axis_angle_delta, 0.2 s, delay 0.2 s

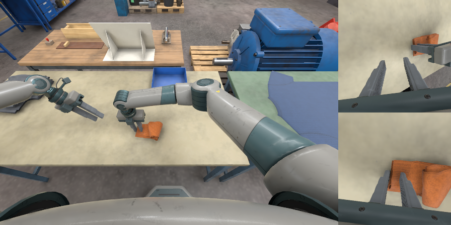R 498 182 15, 0 -6 -100, -4 -100 6, 25. L 507 372 130, 0 -53 -85, 0 -85 53, 44. Base. Head 0 54. Camera 127 3 704, 58 0 -81, 0 -100 0

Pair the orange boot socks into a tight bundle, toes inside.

right position: 0.0 -0.7 -0.4; rotation: 0.53 0.83 0.17 0.1; gripper: 1.4
left position: 0.0 0.0 0.0
